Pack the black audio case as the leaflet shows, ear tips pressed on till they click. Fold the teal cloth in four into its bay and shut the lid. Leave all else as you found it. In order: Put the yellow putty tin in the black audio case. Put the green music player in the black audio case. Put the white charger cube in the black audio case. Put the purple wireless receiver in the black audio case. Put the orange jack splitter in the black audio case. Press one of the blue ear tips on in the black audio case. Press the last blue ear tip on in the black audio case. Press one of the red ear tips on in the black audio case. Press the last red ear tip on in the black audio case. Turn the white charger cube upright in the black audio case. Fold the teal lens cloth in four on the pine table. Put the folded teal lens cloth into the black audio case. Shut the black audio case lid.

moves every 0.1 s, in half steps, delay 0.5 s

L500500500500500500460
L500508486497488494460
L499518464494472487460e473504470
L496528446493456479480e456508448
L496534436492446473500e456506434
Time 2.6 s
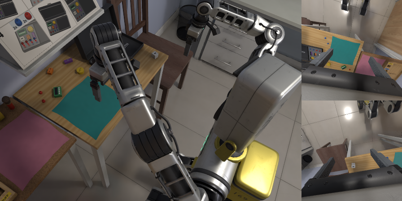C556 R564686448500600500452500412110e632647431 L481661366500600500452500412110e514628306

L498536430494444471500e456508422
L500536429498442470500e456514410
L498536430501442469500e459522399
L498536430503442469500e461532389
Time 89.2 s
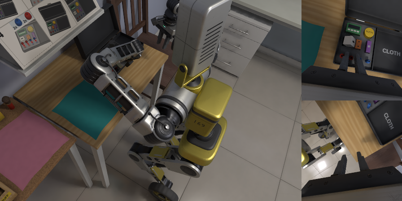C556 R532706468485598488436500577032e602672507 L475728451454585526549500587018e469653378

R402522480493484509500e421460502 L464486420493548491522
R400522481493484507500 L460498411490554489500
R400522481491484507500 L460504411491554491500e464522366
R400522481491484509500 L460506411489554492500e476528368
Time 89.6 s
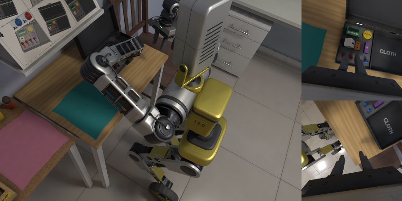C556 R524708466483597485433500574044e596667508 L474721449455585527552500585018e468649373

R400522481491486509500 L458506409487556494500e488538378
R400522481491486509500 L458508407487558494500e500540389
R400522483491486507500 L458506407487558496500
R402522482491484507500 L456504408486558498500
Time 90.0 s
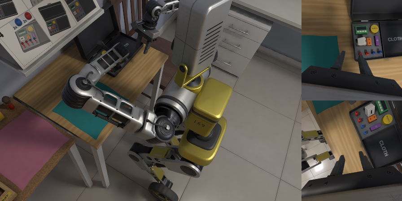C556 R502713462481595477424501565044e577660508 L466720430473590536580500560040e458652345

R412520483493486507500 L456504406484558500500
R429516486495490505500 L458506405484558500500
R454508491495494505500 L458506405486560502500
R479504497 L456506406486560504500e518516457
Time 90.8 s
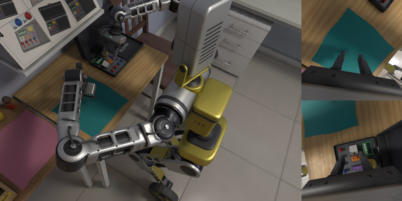C556 R466721455479590462413500549044e545665501 L447722389506597525597500478040e461667306

L497500496
hold
hold
hold
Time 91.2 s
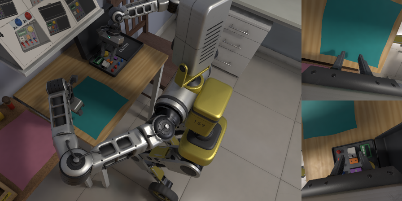C556 R465721455478590462413500549044e544665501 L441723375510598516586500448040e464669300

R497518496500500500496
R495536495
R495542493
R497536492
R497524496
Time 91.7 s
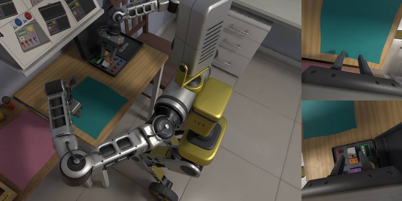C556 R465721455478590462413500550044e544665501 L440723374509598515585500447040e464669300

hold
R500500500
R502498500500500500477
hold
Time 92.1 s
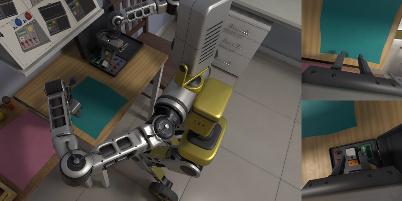C556 R464728454478590462413500549040e542668501 L440723374509599515585500448040e464669300

R500500500
hold
hold
hold
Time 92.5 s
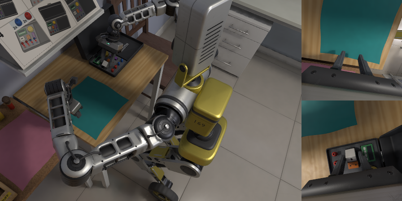C556 R464730453478590462413500549040e542669501 L440723374509599515585500448040e464669300

R501478496
R503458493e501474494
R512454488506500497500
R524462482513500492500
R533474475524500484500
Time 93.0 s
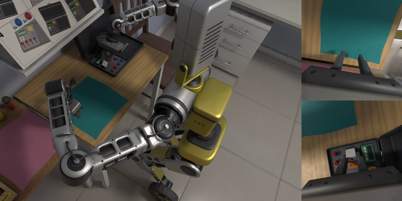C556 R464730453478590462413500550027e542669501 L440723374509599515585500448040e464669300

R538488470535500479500
R527498478541500478500
R512500488543500477500
R501502494543500475500
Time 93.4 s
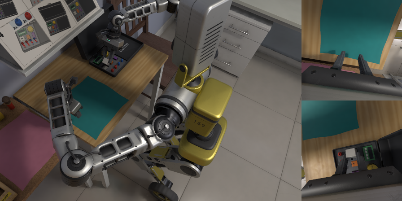C556 R467721451480592466413500550027e543662499 L440723374509599515585500448040e464670300

R497500494543500475500
R495502497543500475500
R492504499541500478500e447494413
R479510507537500478500
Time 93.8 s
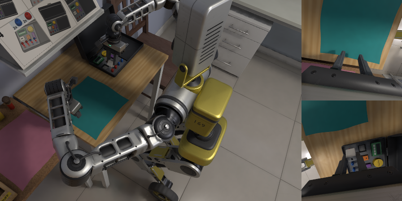C556 R473720446496600494413500550027e534651488 L440723374509599515585500448040e464670300

R464512516534500481500
R457518521526498486500
R459516520519498491500
R476510514509500495500
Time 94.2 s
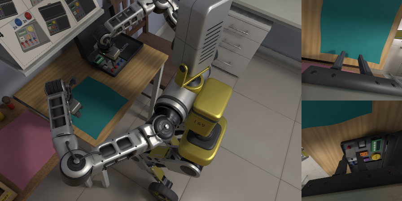C556 R472721445515595526413500550027e521649469 L440723374509599515585500448040e464670300

hold
hold
R498500500
R498500500
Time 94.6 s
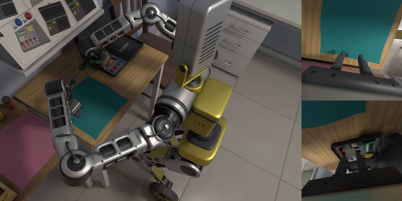C556 R463724449525586545413500549027e511657455 L440723374509599515585500448040e464670300

hold
R502502502
R505508507
R508514513
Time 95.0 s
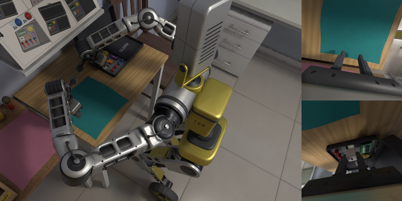C556 R462724450526585545413500550027e511658454 L440723374509599515585500448040e464670300

R508520511
R503520504
R500518500
R500514500
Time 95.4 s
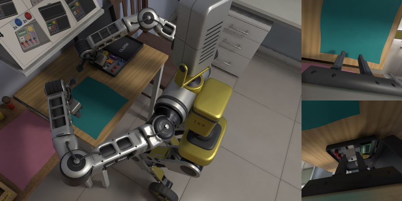C556 R462725451526585545413500549027e511658455 L440723374509599515585500448040e464670300

R500512500
R500516500500500500500
R500518500
hold
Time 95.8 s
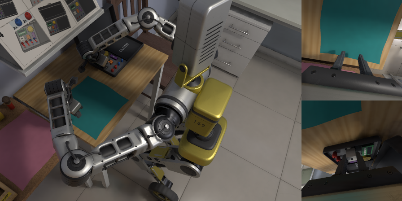C556 R463729452526585545413500550027e511659456 L440723374509599515585500448040e464670300

hold
R500510500
R500504500
R500500500
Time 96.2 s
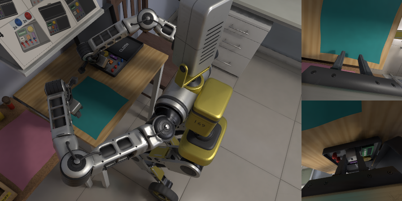C556 R463729452526584547413499550027e510660456 L441723374509599515585500448040e464670300

R502496498
hold
hold
R500502500
R500504500
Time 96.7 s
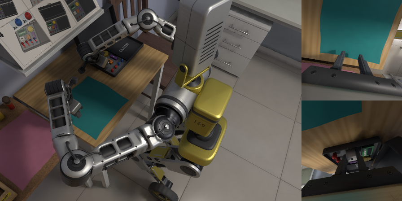C556 R463729452526585546413500550027e511660456 L440723374509599515585500448040e464670300

R500508500
R500510498
R500512500
R502512502
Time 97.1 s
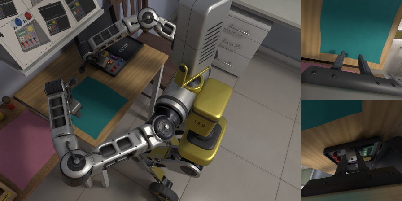C556 R463728452526585546413500550027e511659456 L440723374509599515585500448040e464670300

R502506502
hold
hold
R502504500500500500510
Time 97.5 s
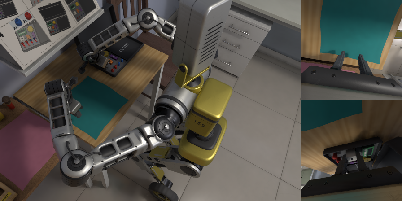C556 R463730451526585546413500550027e510660456 L440723374509599515585500448040e464670300

R502504502500500500505
R500502502
hold
R497486496
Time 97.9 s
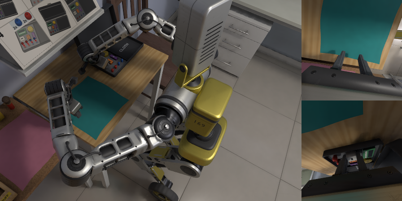C556 R463731451526585546413500550027e510660456 L440723374509599515585500448040e464670300

R497464494
R486458476
R472474448
R471492426491500505500
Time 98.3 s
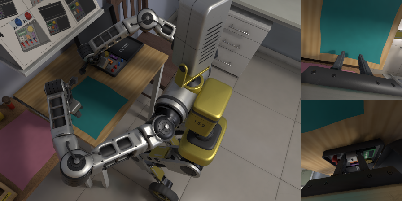C556 R464731452526585546413500550032e510660457 L440723374509599515585500448040e464670300

R485502415474500514500
R504504419461502522508e517470532
R517506427454504527500e530462564
R524508432450504530500e536470581 L500508500
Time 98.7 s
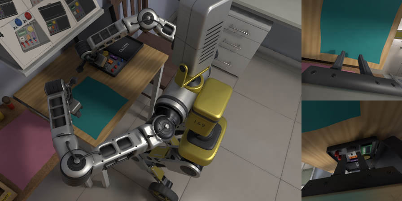C556 R460724446526585546413500550032e509660451 L440723374509599515585500448040e464670300

R525508436450502530500 L500522500
R522504442455502527500 L500524500
R519504455465502521500
R514504470475502512500
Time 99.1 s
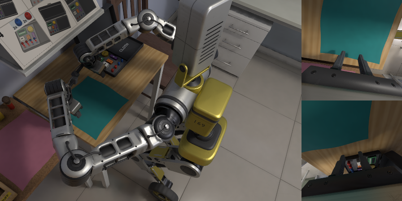C556 R460725428513597522414500551040e512656455 L440723374509598515585500448040e464670300

hold
hold
R500500500500500500500
hold
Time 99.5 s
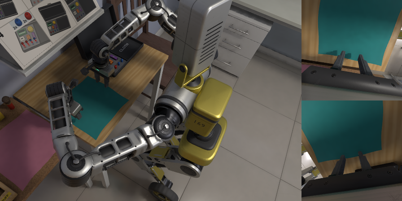C556 R465726416493599490415499552040e519654470 L440726374509599515585500448040e464671300

R502510502 L502512500
R503528504500498500500 L504530499
R503538504 L504540499500498500500
R500536502 L504536499
R500526500 L502526500e498502502
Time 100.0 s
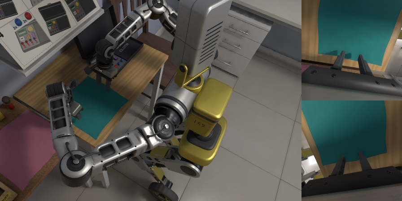C556 R465727414491599485415500553040e519654472 L440726374509599515585500448040e464671300

R500516500 L500516502e500496500
R500510500 L500508500
hold
R500508498500500500490 L498508498500500498490
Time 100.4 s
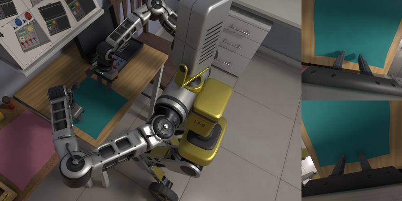C556 R466733415491599485415500552040e518657472 L441733374509598515586500448040e464673299

R500508498500500500490 L497508496500500498490
R500508498500500500490 L497508496500500500490
R497508496500500500490 L499508496500500500490
R497508496500498500490 L499508496500500500490
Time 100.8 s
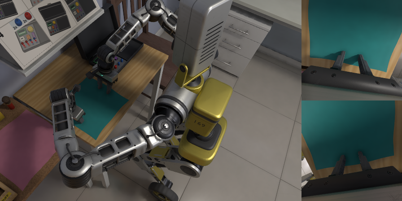C556 R466735415491599485415500552040e518658472 L441735374508599515586501448040e464673300

R497508496500500500490 L497508496498500500490
R498508498500500500492 L497506496498500498493
R498506498500500500495 L497506496500500498494
R498504500 L498502498500500500500
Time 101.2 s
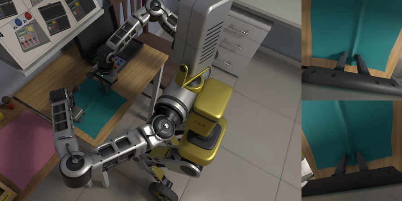C556 R466735414491598485415500552020e518658472 L441735374509598515585500448021e464673299

R500500500 L500500498
R500494500 L500494500
R500488500 L500488500
R498482500 L500482500
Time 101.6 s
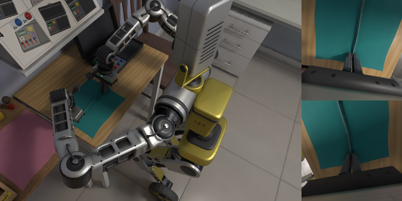C556 R465735414491598485414500552002e517658472 L441735373509598515586500448002e464673299

R500478502 L500478500
R500480500 L500480500
hold
R500498500
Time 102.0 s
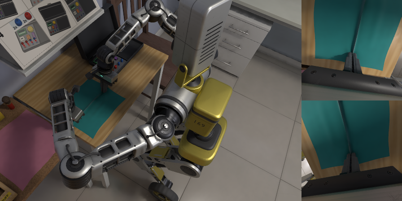C556 R465734414491598485414500552002e518658472 L441734373509599515586500448002e464673299

hold
hold
hold
R498476500 L498474502
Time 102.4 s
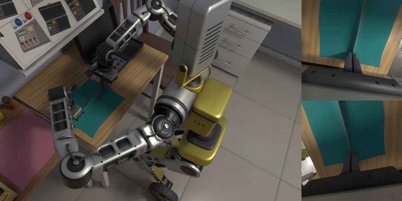C556 R465730414491598485414500552002e519656472 L441730373509599515586500448002e464672299

R498448502 L499448504
R492434511505500505500 L494434513503500506500
R483434523508498511500e522460499 L486434526508500511500
R472442541511498519500 L474440542511498521500
R464448554516498526500 L466448554514498526500
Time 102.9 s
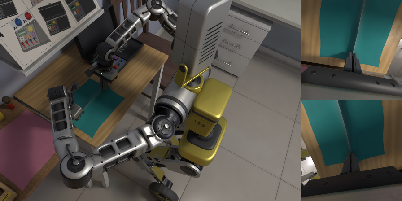C556 R465728414491598485414500552002e519655472 L441728373509599515586500448002e464671299

R459454563519498530500 L461454561519498530500e495478519
R457458563519498532500 L459458563519498532500e495478519
R460464557516498528500 L464466556516498528500e495484519
R468472545511500523500 L472474545513500522500
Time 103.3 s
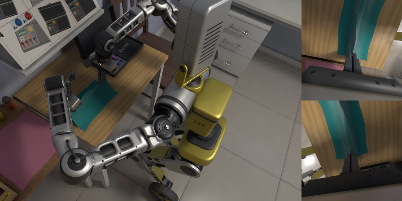C556 R462714419483598490415490551002e523648472 L437714379500598520585510449002e464667301

R483484523506500513500 L483484525508500513500
R495496507
hold
hold
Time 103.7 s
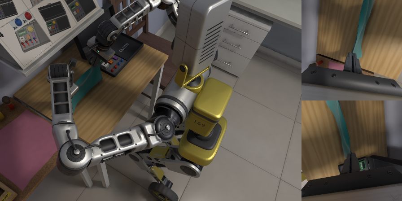C556 R453705432462592502419465547002e529642475 L429705392479592532581535453002e462662306

hold
hold
hold
hold
